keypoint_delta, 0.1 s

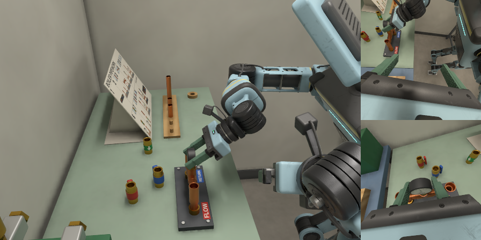R 8 542 680, -79 60 -6, -7 1 100, 53. L 203 388 419, 8 66 74, 99 0 -10, 110. Base. Camera 698, -2 52 86, 100 3 0

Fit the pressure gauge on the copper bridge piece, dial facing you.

R500500500501500481499500519 L500500500 B500500500
